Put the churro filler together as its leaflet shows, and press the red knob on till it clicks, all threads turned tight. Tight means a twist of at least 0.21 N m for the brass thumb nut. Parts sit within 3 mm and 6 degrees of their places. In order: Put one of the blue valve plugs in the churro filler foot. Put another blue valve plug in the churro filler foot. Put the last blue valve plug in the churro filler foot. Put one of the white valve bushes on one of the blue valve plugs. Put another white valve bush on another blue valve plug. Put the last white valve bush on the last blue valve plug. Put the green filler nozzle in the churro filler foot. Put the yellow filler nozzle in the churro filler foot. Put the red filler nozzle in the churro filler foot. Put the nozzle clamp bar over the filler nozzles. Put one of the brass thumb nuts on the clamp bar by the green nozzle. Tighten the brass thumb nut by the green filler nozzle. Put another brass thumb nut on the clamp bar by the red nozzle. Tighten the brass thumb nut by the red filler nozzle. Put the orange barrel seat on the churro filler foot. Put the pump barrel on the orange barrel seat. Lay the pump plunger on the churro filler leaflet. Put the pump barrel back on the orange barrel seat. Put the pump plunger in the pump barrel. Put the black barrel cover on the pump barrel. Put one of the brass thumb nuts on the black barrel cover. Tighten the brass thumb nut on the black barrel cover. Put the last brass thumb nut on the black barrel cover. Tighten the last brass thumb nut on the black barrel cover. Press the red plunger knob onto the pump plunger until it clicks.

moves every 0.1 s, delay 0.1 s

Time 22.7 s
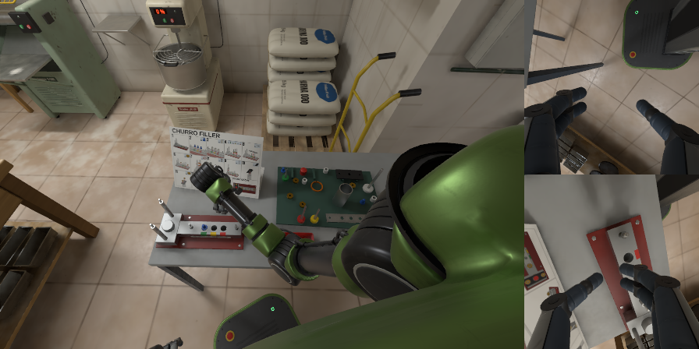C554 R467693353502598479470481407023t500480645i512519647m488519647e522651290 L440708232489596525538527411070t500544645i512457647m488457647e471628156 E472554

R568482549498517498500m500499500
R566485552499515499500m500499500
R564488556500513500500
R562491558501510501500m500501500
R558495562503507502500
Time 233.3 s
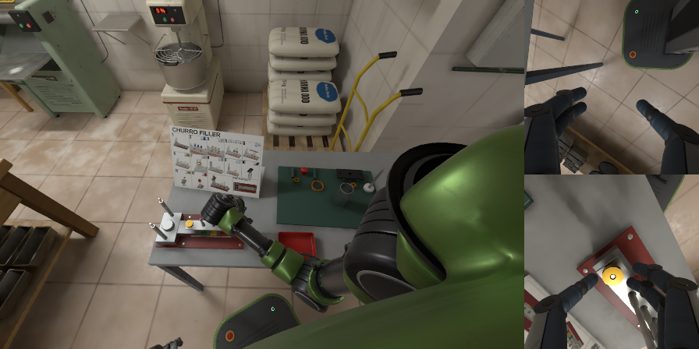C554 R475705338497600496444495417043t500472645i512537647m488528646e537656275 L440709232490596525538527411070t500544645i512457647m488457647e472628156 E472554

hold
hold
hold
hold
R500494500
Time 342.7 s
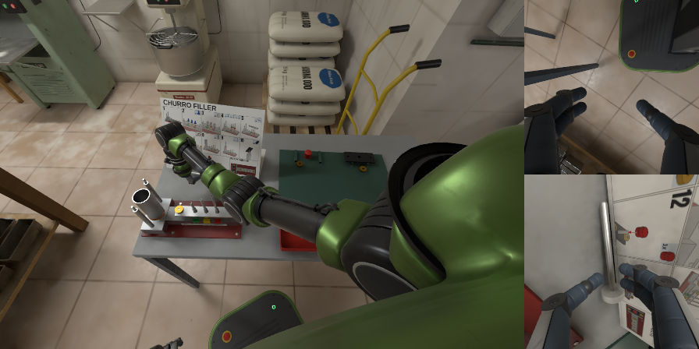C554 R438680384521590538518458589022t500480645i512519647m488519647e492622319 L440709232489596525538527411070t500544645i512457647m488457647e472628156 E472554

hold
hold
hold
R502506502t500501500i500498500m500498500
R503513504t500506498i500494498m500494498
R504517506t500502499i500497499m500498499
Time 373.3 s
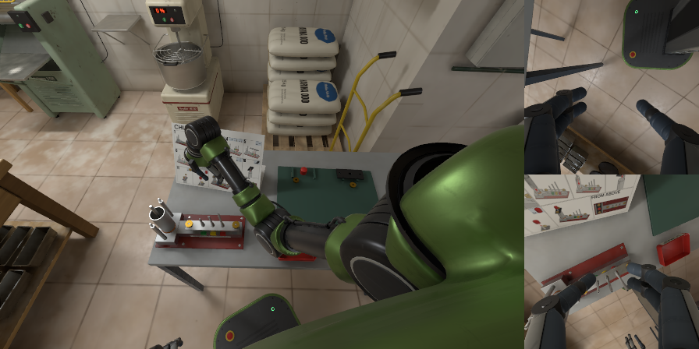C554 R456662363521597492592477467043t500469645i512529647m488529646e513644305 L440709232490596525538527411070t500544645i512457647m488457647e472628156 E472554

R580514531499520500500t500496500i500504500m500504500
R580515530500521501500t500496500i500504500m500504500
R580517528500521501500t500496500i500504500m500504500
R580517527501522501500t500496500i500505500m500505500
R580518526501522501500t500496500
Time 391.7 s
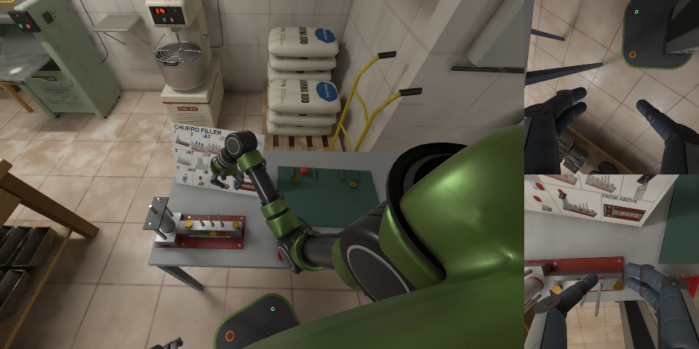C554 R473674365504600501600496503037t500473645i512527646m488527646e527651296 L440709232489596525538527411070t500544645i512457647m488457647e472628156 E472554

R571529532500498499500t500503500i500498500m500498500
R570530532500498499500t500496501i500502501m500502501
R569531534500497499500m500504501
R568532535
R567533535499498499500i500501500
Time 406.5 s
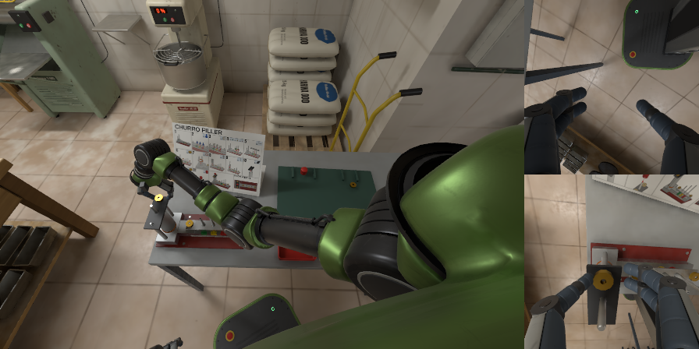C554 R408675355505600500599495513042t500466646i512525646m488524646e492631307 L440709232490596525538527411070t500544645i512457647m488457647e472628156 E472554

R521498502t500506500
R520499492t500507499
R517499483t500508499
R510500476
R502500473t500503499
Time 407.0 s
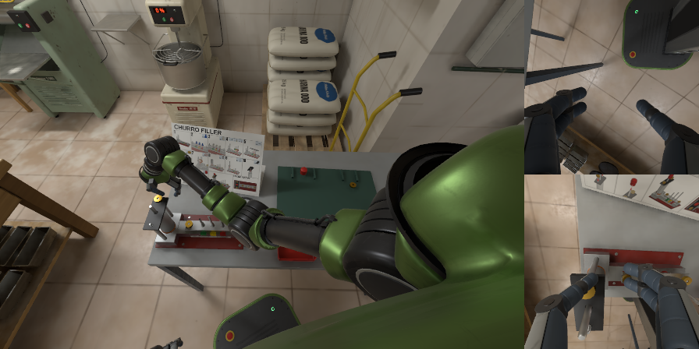C554 R414675356505600501599495512034t500474646i512525646m488524646e496634306 L440709231489596525538527411070t500544645i512457647m488457647e472628156 E472554

R494500475t500499500
R488500480
R484501489t500495501
R481501497t500494501
R482500508t500492502
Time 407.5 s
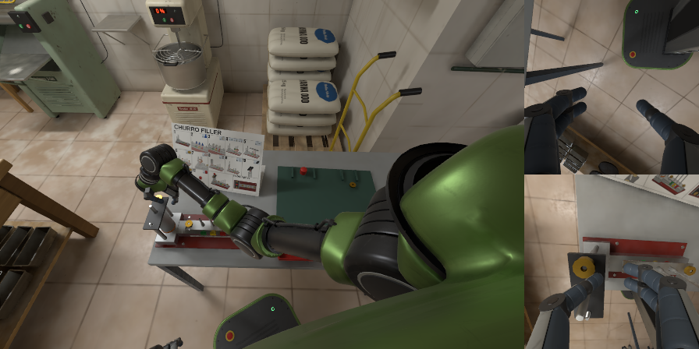C554 R412675349505600500599495512028t500480644i512525646m488524646e496636302 L440709232489596525538527411070t500544645i512457647m488457647e472628157 E472554

R484500517t500491502
R490499525t500490502
R497500531t500492502
R506501528
R514500522t500503500
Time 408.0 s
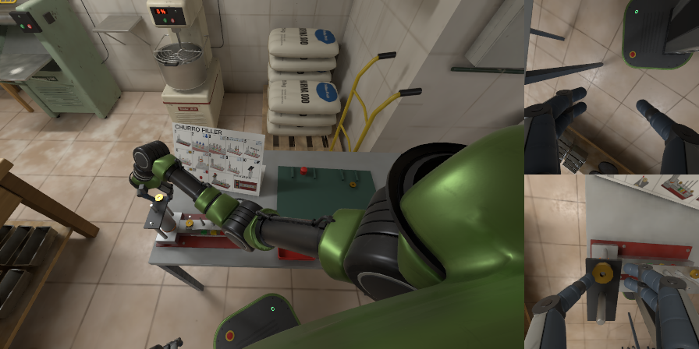C554 R408675353505600500599495513041t500467646i512525646m488524646e492631307 L440709232490596525538527411070t500544645i512457647m488457647e472628157 E472554

R519499512t500506499
R521498502t500506499
R519499491t500506499
R515499482t500505499
R509500476t500504499
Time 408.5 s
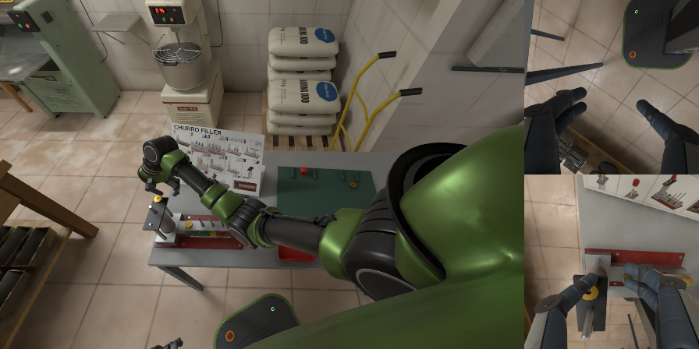C554 R413675357505600501599495512036t500472646i512525646m488524646e495633307 L440709231489596525538527411070t500544645i512457647m488457647e472628156 E472554

R501500474
R494500476
R488501480t500497501
R484501488t500495501
R481501497t500493502
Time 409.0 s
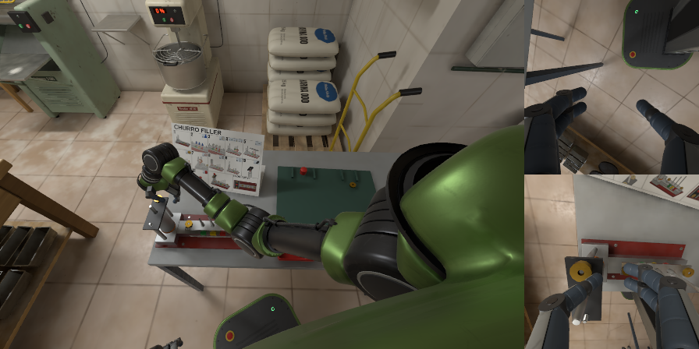C554 R414675350505600501599495512028t500479644i512525646m488524646e497637302 L440709232489596525538527411070t500544645i512457647m488457647e472628156 E472554

R482500508t500492502
R483500516t500491502
R483499517t500490502
R485500515t500493501
R489500508
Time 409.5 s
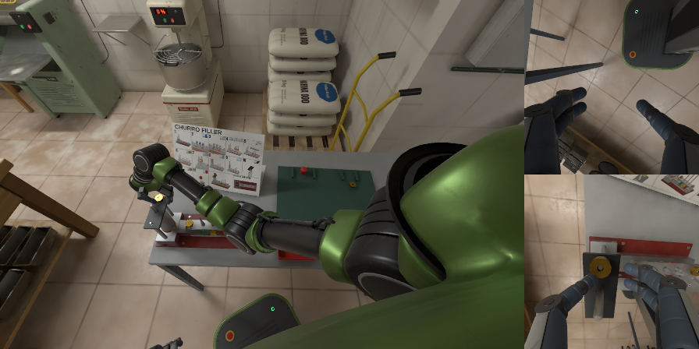C554 R407676351505600500599495513037t500470646i512525646m488524646e492632306 L440709232489596525538528412070t500544645i512457647m488457647e472628158 E472554

Rt500501500
R499498499t500504499
Rt500505499
hold
Rt500502500
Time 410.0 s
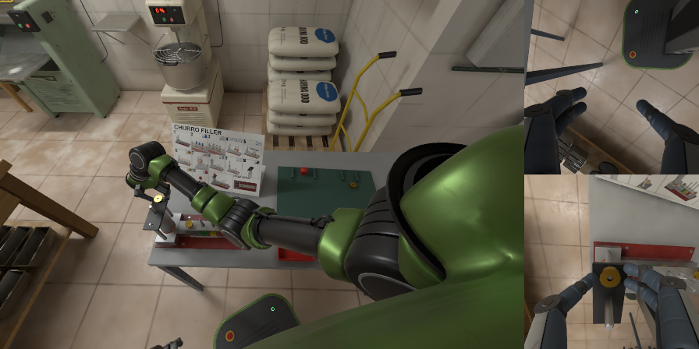C554 R405676352505600500599495512036t500472645i512525646m488524646e490630306 L440709231489596525538527411070t500544645i512457647m488457647e472628156 E472554

hold
hold
R501499500
R501499500
hold
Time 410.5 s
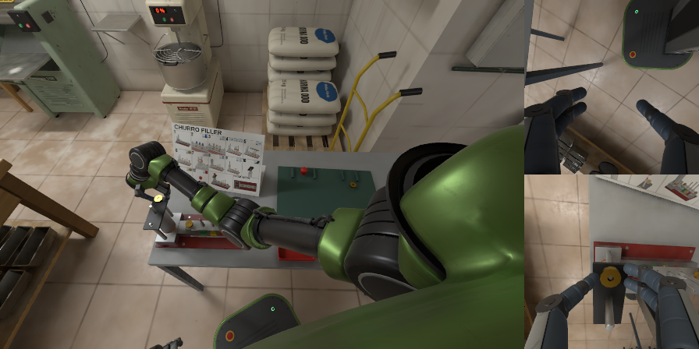C554 R405676352505600500599495512034t500474645i512525646m488524646e490630306 L440709232489596525538527411070t500544645i512457647m488457647e472628156 E472554

hold
hold
R506499500
R511499502
R512499508
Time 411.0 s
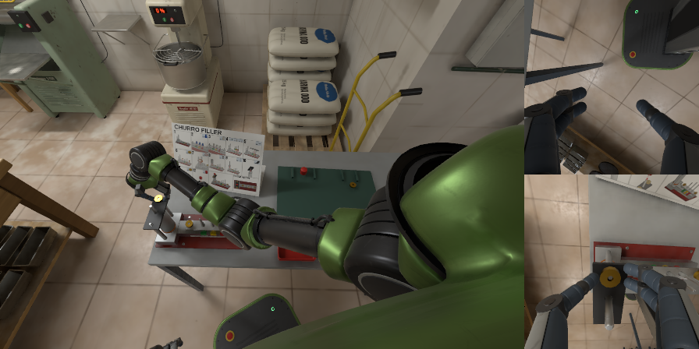C554 R405676352505600500599495512034t500474645i512525646m488524646e490630306 L440709232490596525538527411070t500544645i512457647m488457647e472628156 E472554

R511500514
R512500517
R516500517t500505499
R520500511t500506499
R522500503t500507499
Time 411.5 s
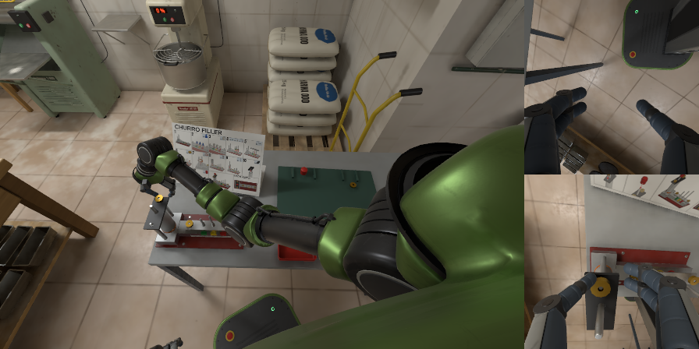C554 R409676357505600501599495512038t500470646i512525646m488524646e492630308 L440709232490596525538527411070t500544645i512457647m488457647e472628156 E472554

R521500492t500507499
R517500482
R510500477t500501499
R502500474t500499500
R494500476
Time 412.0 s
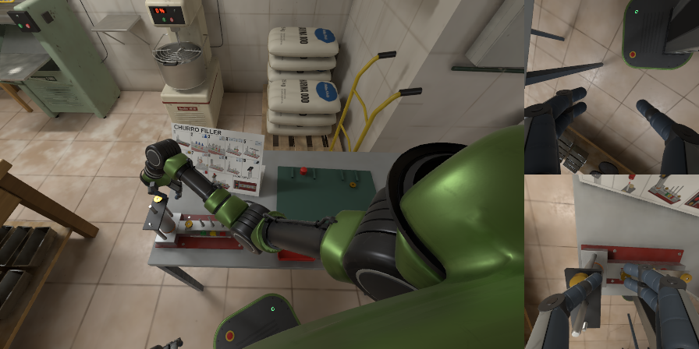C554 R415676354505600501599495512029t500479644i512525646m488524646e497636305 L440709231489596525538527411070t500544645i512457647m488457647e472628156 E472554

R488500480t500495501
R484500489t500493501
R481500497t500492502
R482500508t500490502
R483500518t500488503
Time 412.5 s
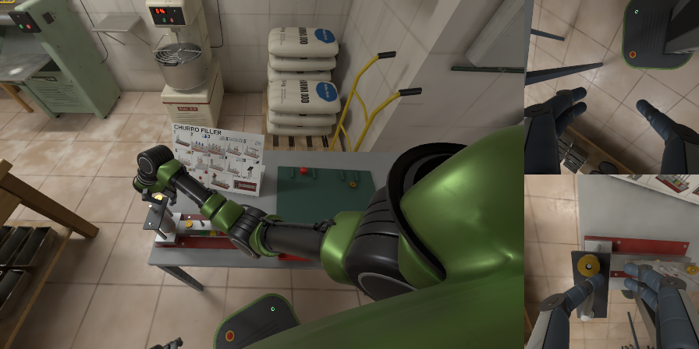C554 R411676348506600500599495513027t500481643i512525646m488524646e495636303 L440709232489596525538527411070t500544645i512457647m488457647e471628157 E472554

R489500525t500487503
R496501531t500491502
R506502527
R513500521t500503500
R518498510t500505499
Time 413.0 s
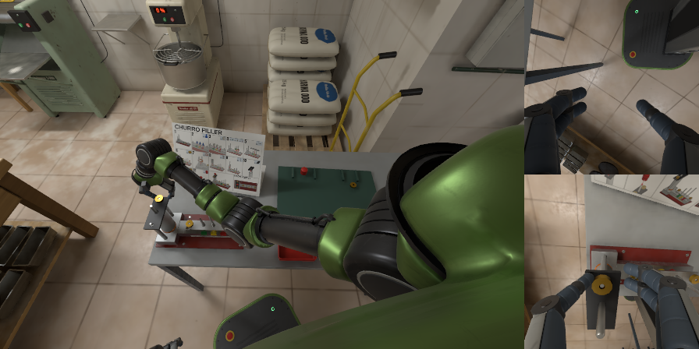C554 R409676356505600500599495513041t500466647i512525646m488524646e492631306 L440709231490596525538527411070t500544645i512457647m488457647e473628156 E472554

R520498501t500506499
R519498491t500505499
R516500483t500505499
R509500477t500505499
R502500472
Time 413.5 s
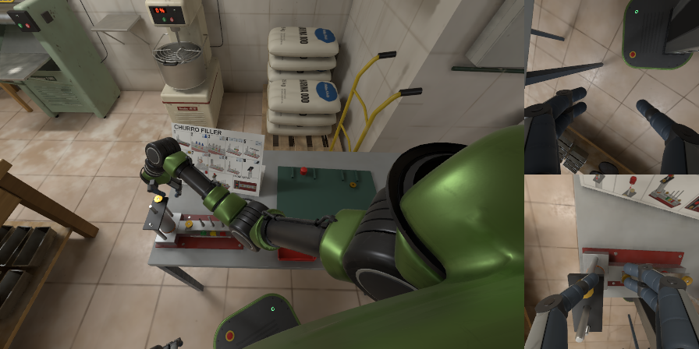C554 R415676356505600501599495512033t500475645i512525646m488524646e496634306 L440709231489596525538527411070t500544645i512457647m488457647e472628156 E472554

R494500474
R488501479t500496501
R483501488t500495501
R481501497t500493502
R481500508t500491502
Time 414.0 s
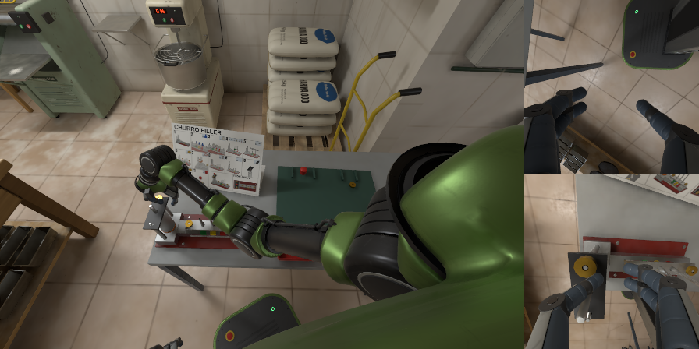C554 R412676348505600500599495512028t500480644i512525646m488524646e496637303 L440709232489596525538527411070t500544645i512457647m488457647e471628157 E472554

R484500517t500490503
R488499518t500489502
Rt500494501
R499500509
Rt500503500
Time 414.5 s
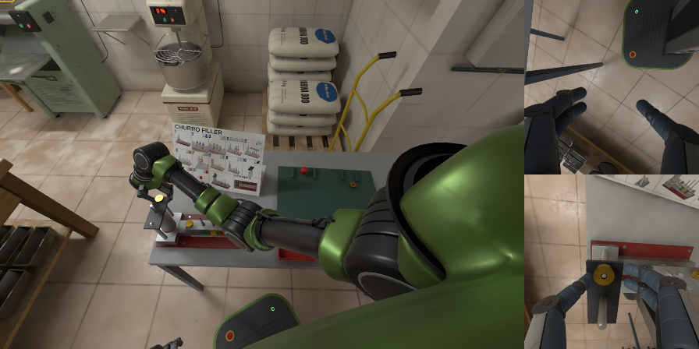C554 R407676352505600500599495513041t500467646i512525646m488524646e492632305 L440709232490596525538527411070t500544645i512457647m488457647e472628156 E472554

Rt500504500
Rt500506499
R502499500t500507499
R503500506t500508499
R505499513t500509498
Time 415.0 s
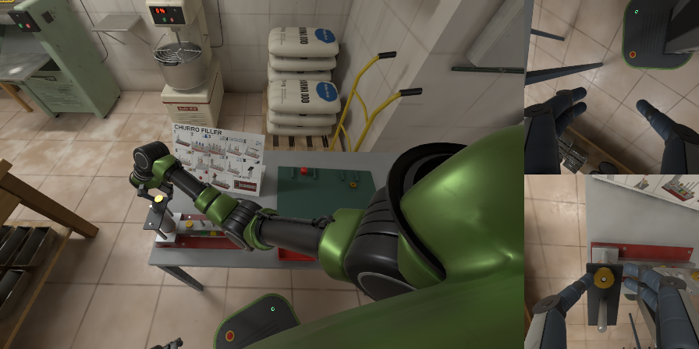C554 R407676353505600501599495512040t500468647i512525646m488524646e492631306 L440709232490596525538527411070t500544645i512457647m488457647e472628156 E472554

R509499517t500510498
R514499517t500510498
R519500510t500511498
R522500502
R521500491t500508498
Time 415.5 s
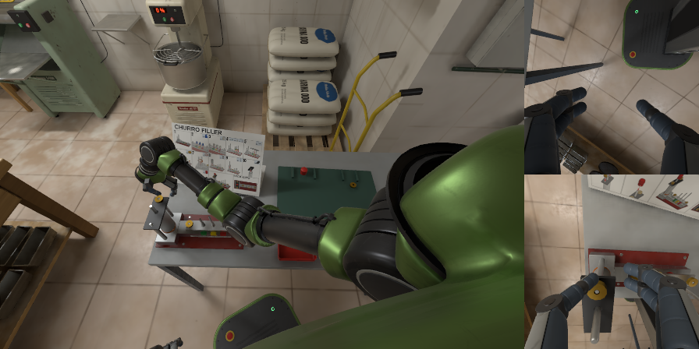C554 R411676358505600500599495512032t500476645i512525646m488524646e493631308 L440709231490596525538527411070t500544645i512457647m488457647e472628156 E472554

R517499485t500501499
R515500486t500497500
R513500493t500495501
R505499506t500495501
R495499516
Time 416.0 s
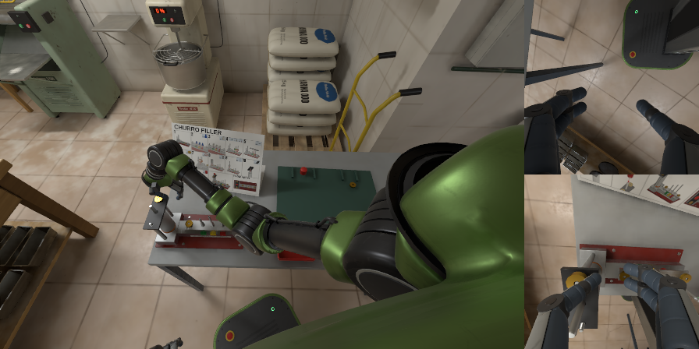C554 R417677355505600501599495512031t500476645i512525646m488524646e498636305 L440709232489596525538527411070t500544645i512457647m488457647e472628157 E472554

R483499518
R475499514
R471499503
R472499492
R479499480
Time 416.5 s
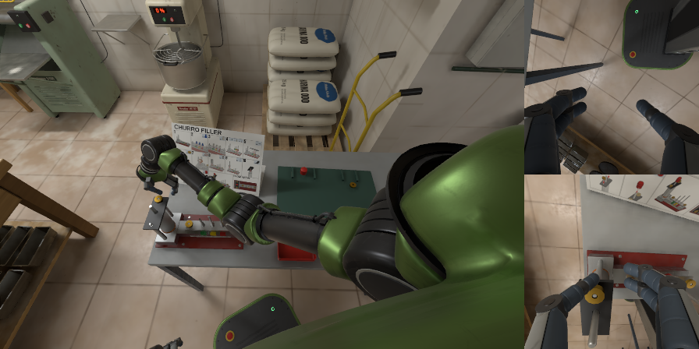C554 R409677359506600500599494512034t500474645i512525646m488524646e493630309 L440709231489596525538527411070t500544645i512457647m488457647e472628156 E472554

R487499475501497501500
R494500478500482501500t500503500i500497500m500497500
R496501485500465500500t500501500i500498500m500499500
R498500493500451500500t500505499i500496499m500496499
R499500497500447500500t500502500i500498500m500498500
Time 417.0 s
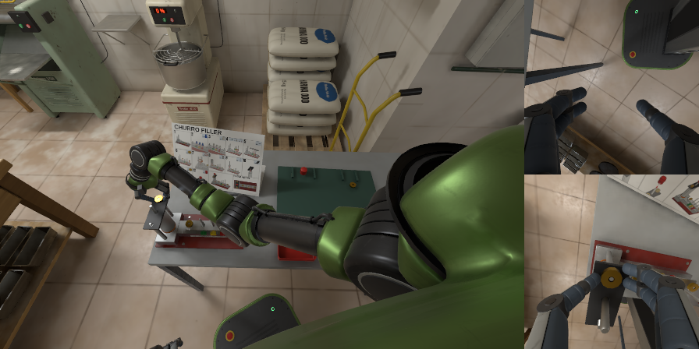C554 R404677352505600502594494533030t500476645i512523646m488523646e489628307 L440709232489596525538527411070t500544645i512457647m488457647e472628156 E472554

R500499498499460501500t500503501i500496501m500496501
R501499498499476501500t500503501i500497501m500497501
Rt500504500i500496500m500501500
Rt500505500i500494500
R501499500500500500500t500501500i500499500m500498500
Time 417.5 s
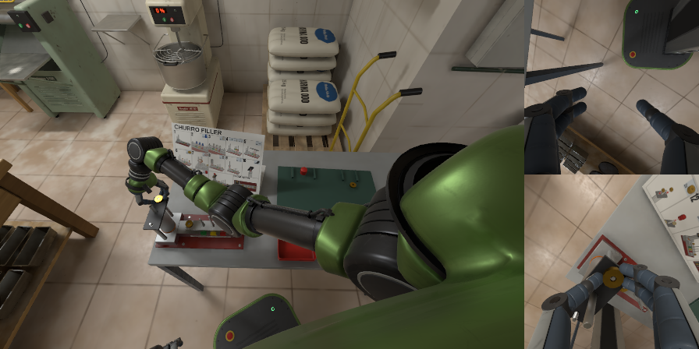C554 R404677351504600504572495569023t500481645i512519647m488522647e485622311 L440709232489596525538527411070t500544645i512457647m488457647e472628156 E472554

R501499500500503500500t500505498i500496498m500493498
R501500500500515500500t500509496i500492497m500489497
R501499500500529500500t500510496i500492497
R500499501500545500500
R501499501500556500500t500510496i500492497m500490497
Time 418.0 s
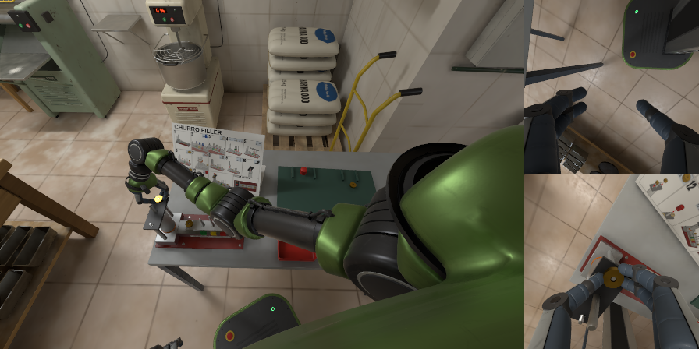C554 R404677352505600503583495555020t500482645i512517646m488520646e486623310 L440709232490596525538527411070t500544645i512457647m488457647e472628156 E472554

R501499501500559501500t500511496i500491497
R501499501501557501500m500490497
R500499501501547501500t500512496i500490497m500489497
R500498501501536501500t500514494m500488496
R500498500500522501500t500513495
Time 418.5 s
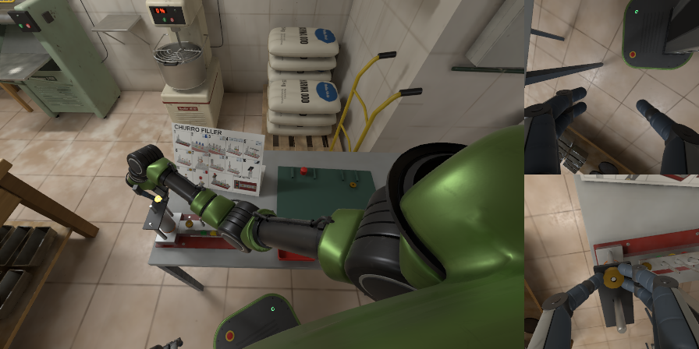C554 R404677352506600499599494487019t500482645i512517646m488520647e490631304 L440709232489596525538527411070t500544645i512457647m488457647e472628156 E472554

Ri500489496
hold
hold
hold
hold
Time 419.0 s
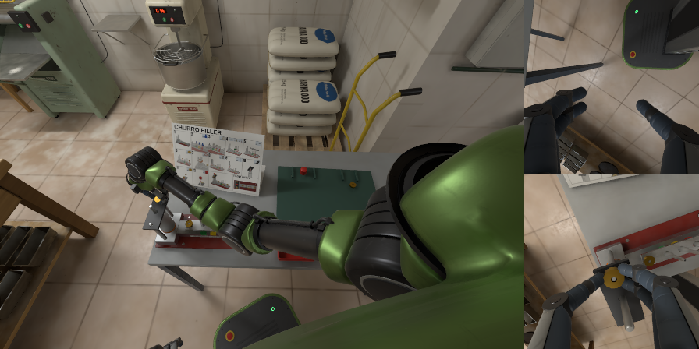C554 R403677352505600498596495473019t500483644i512517646m488520647e490632303 L440709232489596525538527411070t500544645i512457647m488457647e472628156 E472554

Rt500506498i500494498m500494498
Rt500499500i500499500m500499500
Rt500498500i500501500m500501500
Rt500497500i500503500m500502500
R501499499t500497500i500503500m500503500
hold
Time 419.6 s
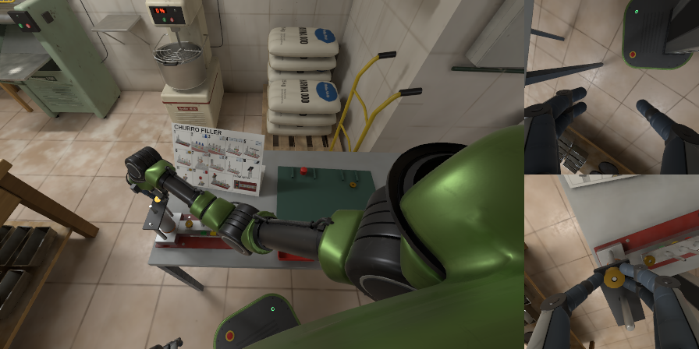C554 R403677352505600498596495473025t500480645i512520647m488523647e490631303 L440709232489596525538527411070t500544645i512457647m488457647e472628156 E472554

Ri500502500
hold
Rm500499500
hold
R501499499500490500500t500499500
R501500499500472500500
R501499499500454500500t500498501i500501500
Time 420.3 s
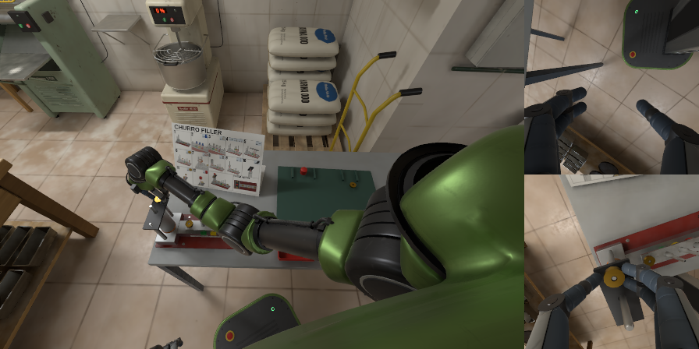C554 R403677352505600499597495477028t500478645i512523647m488523647e490632303 L440709232489596525538527411070t500544645i512457647m488457647e472628156 E472554

R502499498500442500500
R502499498500437501500
R502499498500436501500
R502500497499446501500i500494500m500494500
R501500498499465501500
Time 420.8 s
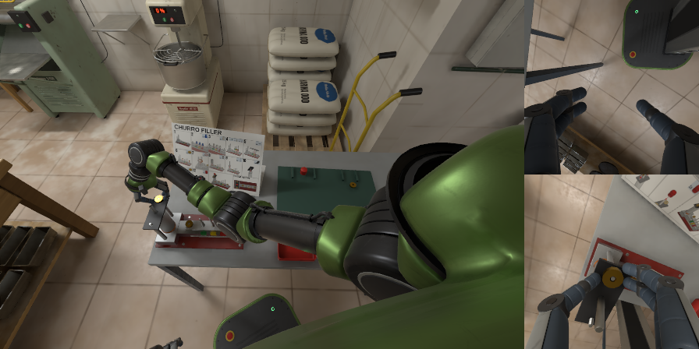C554 R404677352505600503586494551030t500476646i512523647m488523647e487626309 L440709232489596525538527411070t500544645i512457647m488457647e472628156 E472554

Ri500494500m500494500
Ri500494500m500499499
Rt500501500i500498499m500497499
Rt500507498i500495498m500493498
R500499499500508500500t500515495i500489496m500487496
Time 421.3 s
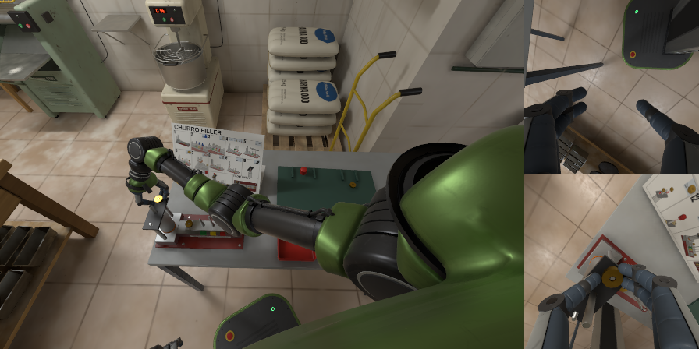C554 R404677352503600503572495569025t500477645i512518647m488520647e485622312 L440709232489596525538527411070t500544645i512457647m488457647e472628156 E472554

R500499500500521500500t500521491i500483493m500481493
R500499500501537500500t500520491i500482492m500480492
R500499501501552500500i500482493m500479492
R500498501500559500500i500483493
R500498501500560501500
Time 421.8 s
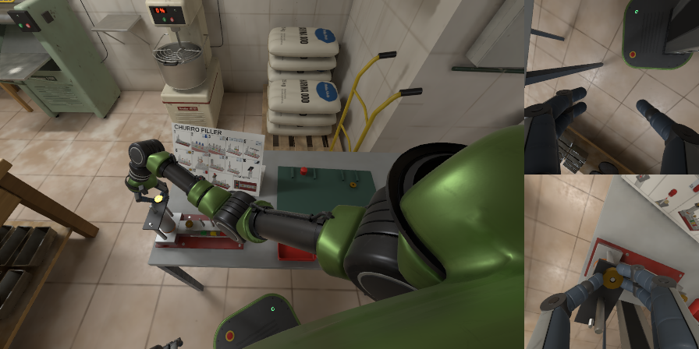C554 R404677352506600502593494536018t500482644i512515646m488518647e487626309 L440709231489596525538527411070t500544645i512457647m488457647e472628156 E472554

R500498500500553501500
R500498500501543502500
R500498498501530501500i500487494m500477490
hold
Rt500518493i500492497m500475490
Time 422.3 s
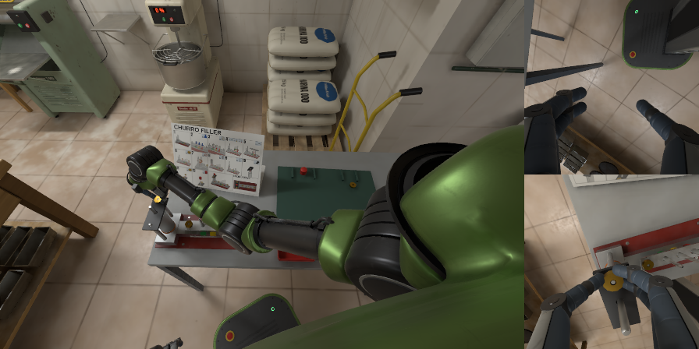C554 R404677353505600499597495477015t500483643i512509644m488520647e490631303 L440709231489596525538527411070t500544645i512457647m488457647e472628155 E472554

hold
R498498496500502501500
hold
hold
hold
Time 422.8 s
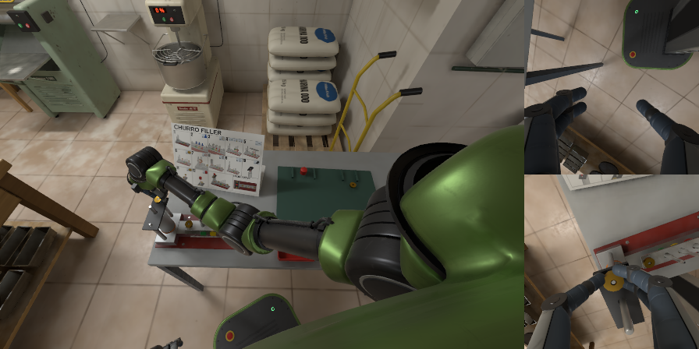C554 R404677353505600499596495473015t500483643i512510645m488520647e490632302 L440709231489596525538527411070t500544645i512457647m488457647e472628156 E472554

Rt500509497i500496498m500486495
Rt500500499i500499500m500499500
Rt500499500i500501500m500501500
Rt500497500i500502500m500502500
Rt500496500i500503499m500503499
Ri500503499
Rt500501500i500503500
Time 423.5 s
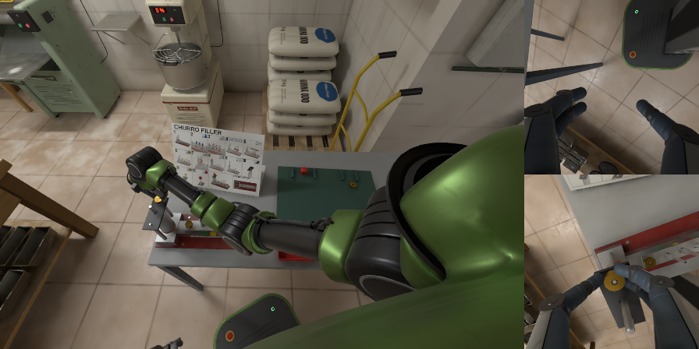C554 R404677353505600499596495472021t500480643i512513645m488524648e490632302 L440709231489596525538527411070t500544645i512457647m488457647e472628156 E472554

Rt500502500i500503500
hold
hold
R501498495500489499500i500503500
R501498494500471499500
R501498494499453499500
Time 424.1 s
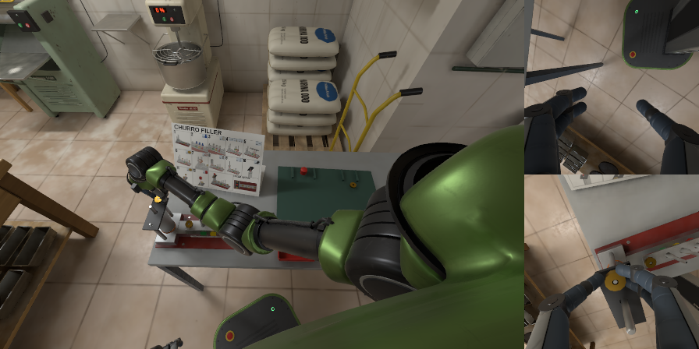C554 R404677353505600499596495474022t500481643i512514645m488525647e490632302 L440709231489596525538527411070t500544645i512457647m488457647e472628155 E472554

R500498494499442500500
R501499495499437501500
R501499497499435501500
R501498498499446501500t500496502i500503501m500494500
R501498499499465501500
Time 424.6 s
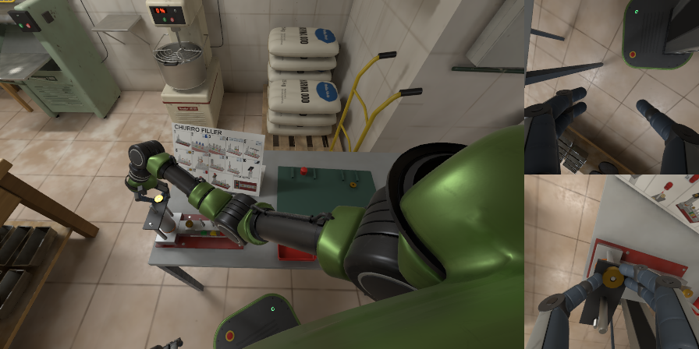C554 R404677352506600503590494544025t500480644i512519645m488525647e487626309 L440709232489596525538527411070t500544645i512457647m488457647e472628156 E472554

Rm500494500
R501499499m500494500
Rt500503500i500498500m500496499
Rt500512496i500491497m500490496
R501499499500508500500t500520492i500485495m500484493
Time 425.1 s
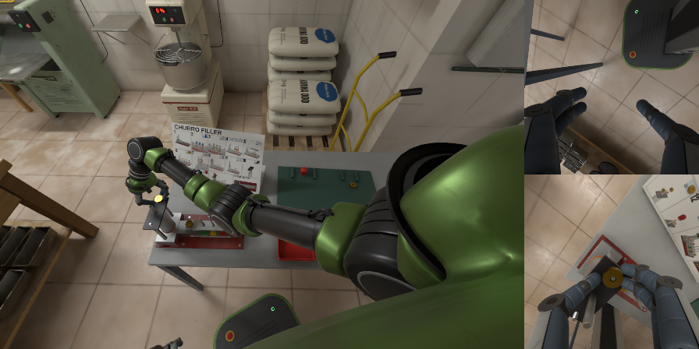C554 R404677352504600503572495569026t500477645i512521646m488519647e485621311 L440709232489596525538527411070t500544645i512457647m488457647e472628156 E472554

R500499500500521500500t500518492i500486495m500484493
R500499500500538500500t500512495i500490497m500488495
R500498501500552500500t500514495i500489497m500486495
R501498500500559501500t500516494i500489496m500482493
R501498500500559501500t500517493i500489496m500480492
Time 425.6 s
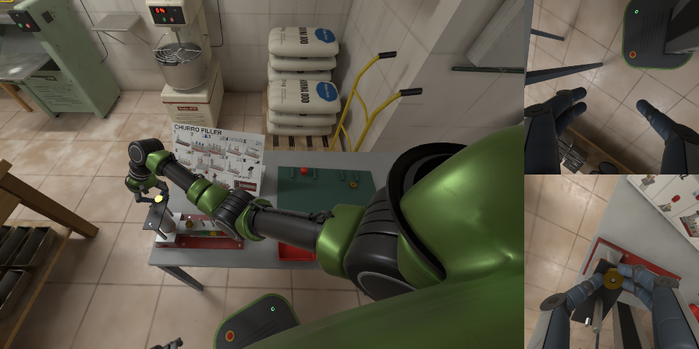C554 R404677352506600502590494543019t500482643i512515645m488519647e487625309 L440709231490596525538527411070t500544645i512457647m488457647e472628156 E472554

R501498499501553501500i500492496m500478491
R501498499501542501500
R500498497501530501500i500494498
Rt500518493m500475490
R499498496
